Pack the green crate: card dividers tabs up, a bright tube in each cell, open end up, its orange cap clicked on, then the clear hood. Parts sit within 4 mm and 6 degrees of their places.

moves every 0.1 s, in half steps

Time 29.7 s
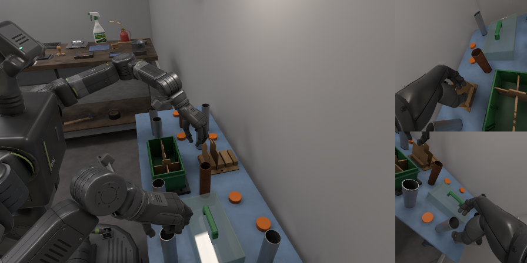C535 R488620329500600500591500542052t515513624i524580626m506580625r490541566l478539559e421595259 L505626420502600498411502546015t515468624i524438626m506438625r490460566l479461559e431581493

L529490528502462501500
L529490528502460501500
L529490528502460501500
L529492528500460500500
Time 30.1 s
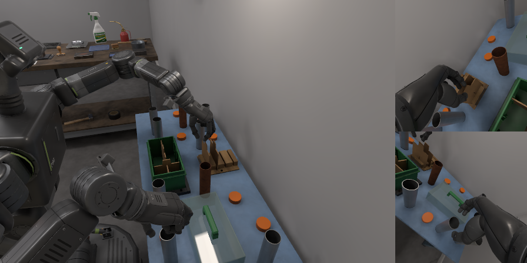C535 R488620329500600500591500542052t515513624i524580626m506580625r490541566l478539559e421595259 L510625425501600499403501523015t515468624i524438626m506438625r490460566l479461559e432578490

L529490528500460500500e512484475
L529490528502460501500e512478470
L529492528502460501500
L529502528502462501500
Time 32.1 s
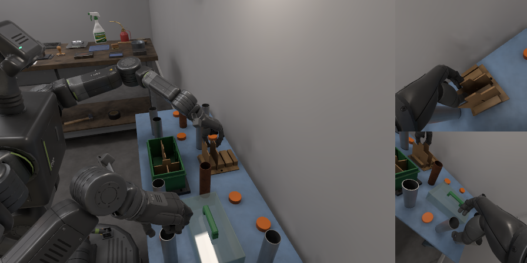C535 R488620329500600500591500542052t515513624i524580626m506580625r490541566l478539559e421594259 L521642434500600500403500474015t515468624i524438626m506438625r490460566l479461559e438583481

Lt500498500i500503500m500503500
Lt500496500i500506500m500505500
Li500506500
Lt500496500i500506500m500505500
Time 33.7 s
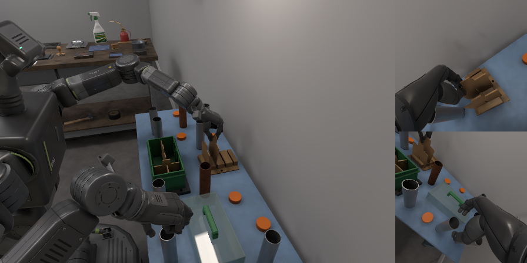C535 R488620329500600500591500542052t515513624i524580626m506580625r490541566l478539559e421595259 L521632434500600500403500475000t515459623i524448626m506448624r490460559l479460554e438580481

L490384497500508500500t509452462m498525482r500499498l500499498e487446496
L483382494500516500500e481448502
L475398492500526500500e480460513
L468430489500534500500t509452463r499499499l500499499e479478521
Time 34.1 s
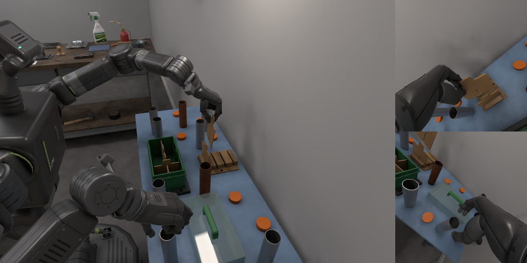C535 R488620329500600500591500542052t515513624i524580626m506580625r490541566l478539559e421594259 L518611433500600500401500488000t515459623i524448626m506448624r490459557l479459552e434570482

L464460487498540499500
L462482486498540499500
L462494486498540499500r500499499
L463496484498542499500
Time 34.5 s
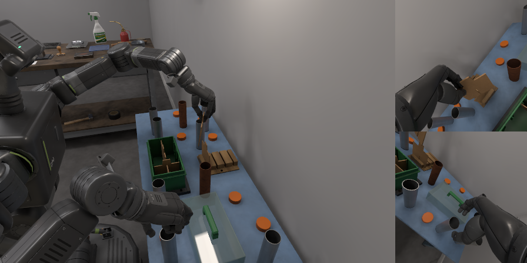C535 R488620329500600500591500542052t515513624i524580626m506580625r490541566l478539559e421594259 L511607430501600499401501515000t515459623i524448626m506448624r490458556l478458551e431570488

L463494484499542497500
L462496486499542497500
L462496486498540499500e487512522
L462496486498540499500
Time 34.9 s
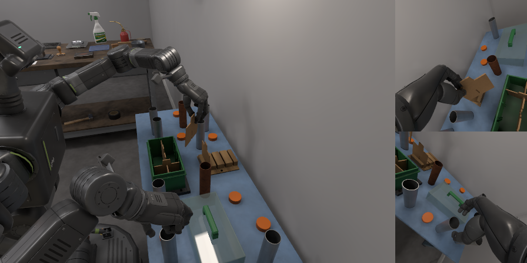C535 R488620329500600500591500542052t515513624i524580626m506580625r490541566l478539559e421594259 L504607426502600498410503543000t515459623i524448626m506448624r490458556l478458551e428573494

L462496486498540499500
L462496486498542499500
L462496486498542499500
L462496486498542499500
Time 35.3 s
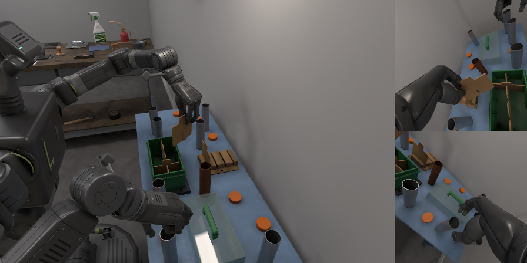C535 R488620329500600500591500542052t515513624i524580626m506580625r490541566l478539559e421595259 L497606423503600497426504567000t515459623i524448626m506448624r490458556l478458551e426577497

L461496483498540499500
L462496486498540499500
L462498486498542499500e501514503
L462498486498542499500
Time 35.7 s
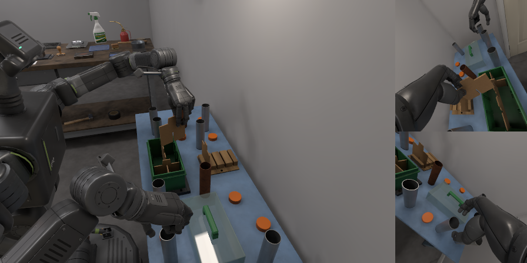C535 R488620329500600500591500542052t515513624i524580626m506580625r490541566l478539559e421594259 L491606420502600495444505583000t515459623i524448626m506448624r490458556l478458551e427581498

L462502486498542499500
L462512486498540499500
L469528487498534499500
L478544491500524500500
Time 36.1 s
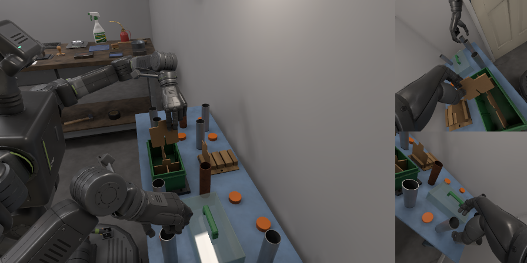C535 R488620329500600500591500542052t515513624i524580626m506580625r490541566l478539559e421594259 L483610417502600494471506595000t515459623i524448626m506448624r490458556l478458551e428585498

L487542496500512500500
L494522499
hold
L498498504500500500500
hold
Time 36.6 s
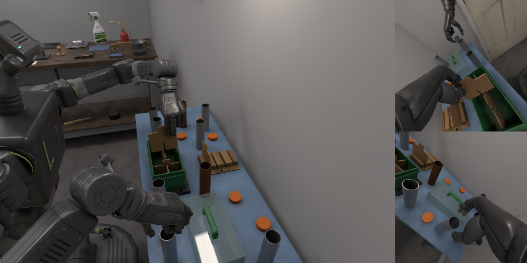C535 R488620329500600500591500542052t515513624i524580626m506580625r490541566l478539559e421594259 L483614417502600494474506596000t515459623i524448626m506448624r490458556l478458551e428589498

hold
L499500502495500502500
L498502504490498502500
L497508505489498504500
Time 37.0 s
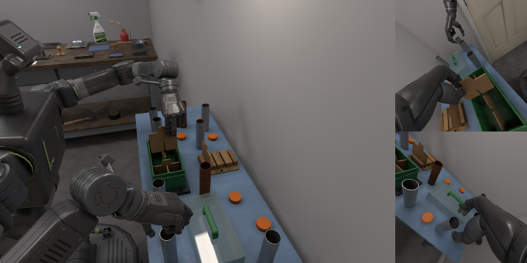C535 R488620329500600500591500542052t515513624i524580626m506580625r490541566l478539559e421594259 L483615417500600490473510596000t515459623i524448626m506448624r490458556l478458551e427591499

L498512504490498502500
L497516501
L497518501e498506504
L497518501
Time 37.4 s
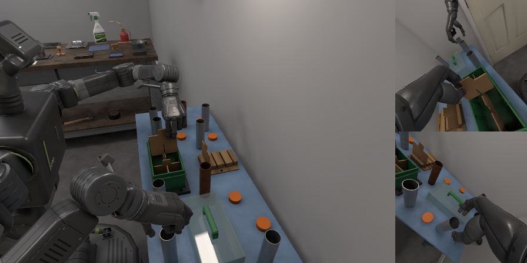C535 R488620329500600500591500542052t515513624i524580626m506580625r490541566l478539559e421594259 L483619417500599487473513595000t515459623i524448626m506448624r490458556l478458551e426594500

L497518501
hold
L496504503
hold
hold
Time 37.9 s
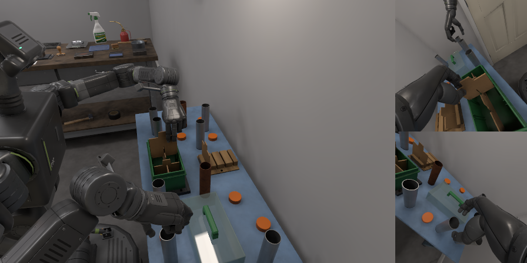C535 R488620329500600500591500542052t515513624i524580626m506580625r490541566l478539559e421595259 L483621417500599487473513595000t515459623i524448626m506448624r490458556l478458551e426595501

hold
L497520501
L497542501
L497558501
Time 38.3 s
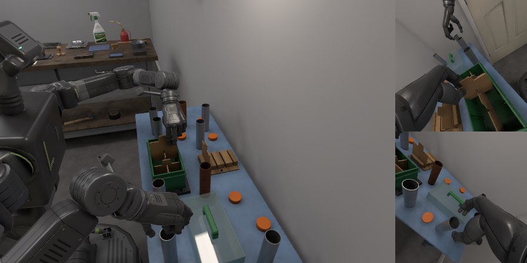C535 R488620329500600500591500542052t515513624i524580626m506580625r490541566l478539559e421595259 L483626417500599487473513595000t515459623i524448626m506448624r490458556l478458551e426597501

L497560501499500497500
L497560501e493526505
L496558503
L498548504
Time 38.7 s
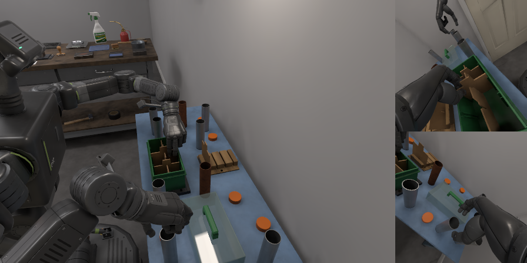C535 R488620329500600500591500542052t515513624i524580626m506580625r490541566l478539559e421595259 L482639417501599486473513595000t515459623i524448626m506448624r490458556l478458551e425602502

L497538501t506461476i493524487m498520488
L497520501t502485494i498509496m499507496
Lt500501500i500499500m499500500
Lt500501500m500499500
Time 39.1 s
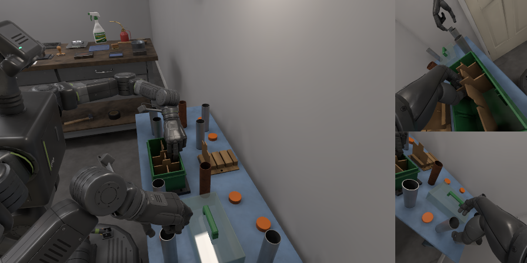C535 R488620329500600500591500542052t515513624i524580626m506580625r490541566l478539559e421595259 L482642417501599486473513595000t515460623i525447626m505447625r490458556l478458551e424605502

Lt500501500i499498500m501499500
Lt500501499i500498499m500498499
Lt500505500i500493500m500494500r500501501l500501501
Lt500507501i500492500m500493500r500503503l500501504
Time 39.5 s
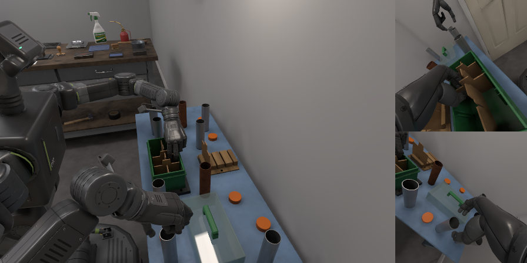C535 R488620329500600500591500542052t515513624i524580626m506580625r490541566l478539559e421595259 L482643417500599486473513595008t515465623i524442626m506442625r490459557l478459552e424605502

Lt500505501i500495500r500501506l500501503
Lm500498500r500501505l501501506
Ll501501504
L499498502r500500502l501501504
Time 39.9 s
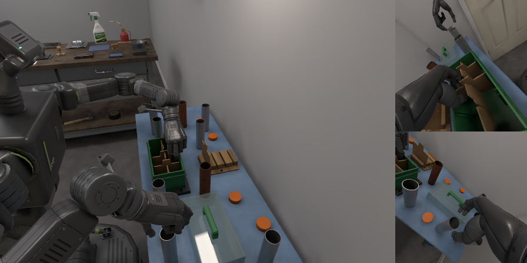C535 R488620329500600500591500542052t515513624i524580626m506580625r490541566l478539559e421595259 L482642417501599486473513595015t515468624i524439625m506438625r490460563l479461558e424605502

Lr500500502
Lr500500502l500500501
Lr500500502
hold
L497484501
L497458501500498500500
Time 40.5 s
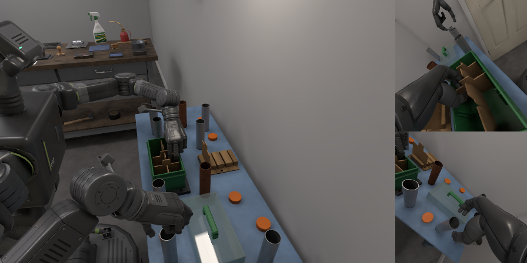C535 R488620329500600500591500542052t515513624i524580626m506580625r490541566l478539559e421595259 L483642417500599486473513595015t515468624i524439625m506438625r490460566l479461559e424605502

L503438504500492500500
L512434508502478501500
L521448512503468504500e498456504
L524468514503462504500e496460505
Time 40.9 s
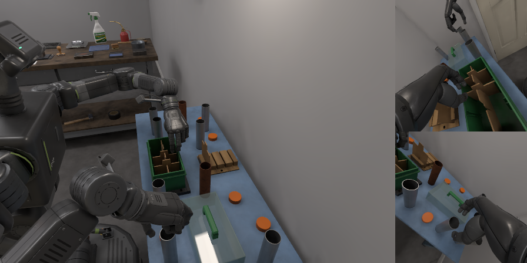C535 R488620329500600500591500542052t515513624i524580626m506580625r490541566l478539559e421595259 L484632418501599487464512592015t515468624i524439625m506438625r490460566l479461559e424598502

L524486514501460503500
L524492514502460501500
L524492514504460502500
L524490514504460502500
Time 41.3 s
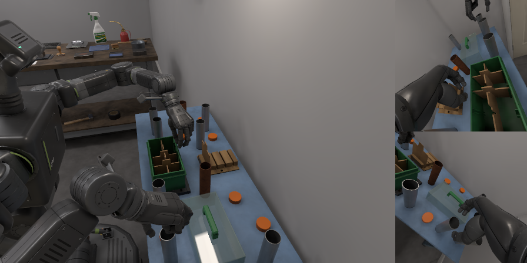C535 R488620329500600500591500542052t515513624i524580626m506580625r490541566l478539559e421594259 L491629421502599490437509577015t515468624i524439625m506438625r490460566l479461559e424593503

L524490514503460504500
L524490514501462503500
L524490514504460502500e507472490
L524490514504460502500e508470488
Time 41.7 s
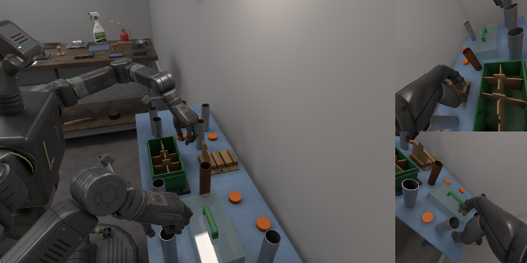C535 R488620329500600500591500542052t515513624i524580626m506580625r490541566l478539559e421594259 L496627423503600492418507557015t515468624i524439625m506438625r490460566l479461559e425588501

L524490514504460502500e510472485
L524490514501460503500e510478485
L526490515502460501500
L524492514504460502500
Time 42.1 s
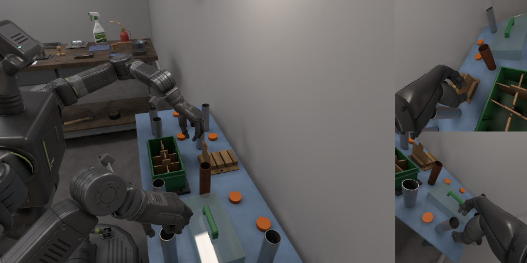C535 R488620329500600500591500542052t515513624i524580626m506580625r490541566l478539559e421594259 L501626426503600494407505536015t515468624i524439625m506438625r490460566l479461559e427583498

L524492514503460504500
L524490514503460504500
L524490514504460502500
L524490514504462502500
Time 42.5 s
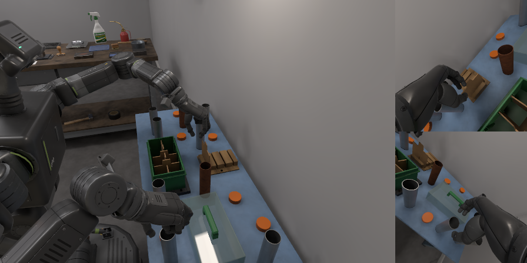C535 R488620329500600500591500542052t515513624i524580626m506580625r490541566l478539559e421594259 L507624429502600497400502506015t515468624i524439625m506438625r490460566l479461559e430580493

L526494515504460502500
L526500515503460504500e519484465
L522516511502466501500
L513534509502478501500
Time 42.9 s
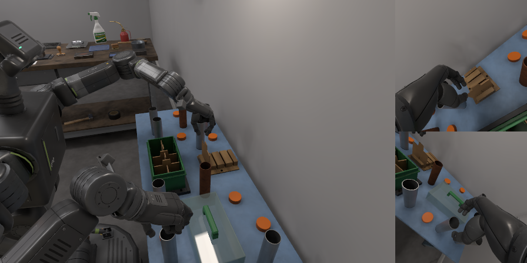C535 R488620329500600500591500542052t515513624i524580626m506580625r490541566l478539559e421594259 L512625431500600499402500480015t515468624i524439625m506438625r490460566l479461559e434578486

L506538505502488501500
L500522504
hold
hold
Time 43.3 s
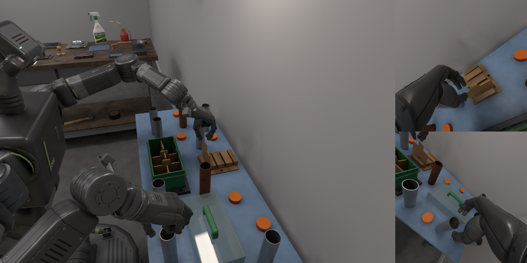C535 R488620329500600500591500542052t515513624i524580626m506580625r490541566l478539559e421594259 L513630432500600500403500474015t515468624i524439625m506438625r490460566l479461559e436580485

hold
L497514501
L496530503
L496540503
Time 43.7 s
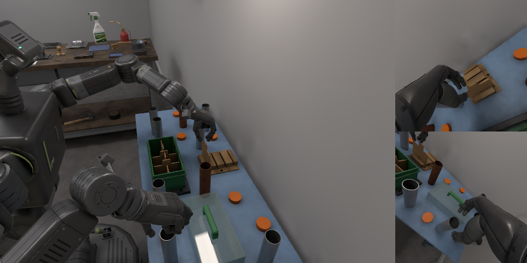C535 R488620329500600500591500542052t515513624i524580626m506580625r490541566l478539559e421594259 L513632432500600500403500475015t515468624i524439625m506438625r490460566l479461559e436582485

L496536503
L497536501
L497532501
L497520501e501502498
